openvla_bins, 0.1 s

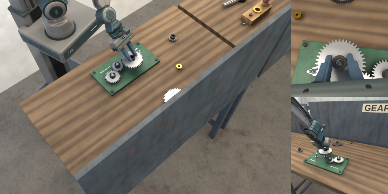R -62 -188 1327, 48 71 52, -58 70 -41, 28. Camera 1132, 0 -52 -85

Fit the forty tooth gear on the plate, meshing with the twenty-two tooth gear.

128 127 128 128 128 128 1
